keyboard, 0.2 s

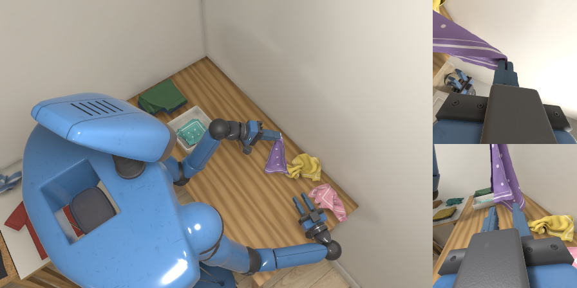R 265 1361 572, -42 -7 90, 91 0 42, 28. L 168 1149 732, 94 34 5, 34 -94 1, 2. Base. Camera 2378, -4 85 52, 100 5 0

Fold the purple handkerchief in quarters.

L> x2
